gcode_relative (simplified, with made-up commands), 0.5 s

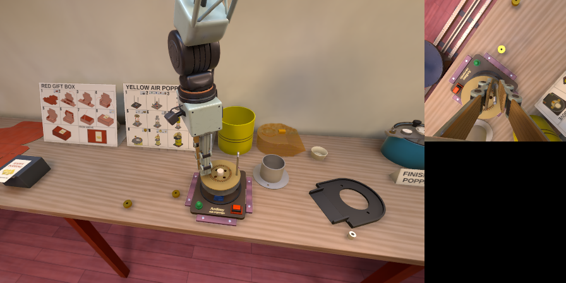R 619 452 109, 0 0 -100, 87 50 0, 18. Base. Camera 202 349 545, 77 13 -62, 14 -99 -3

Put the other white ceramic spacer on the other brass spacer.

G91 G1 X0.0 Y0.0 Z14.8 A0.0 B0.0 C0.0 S24.2
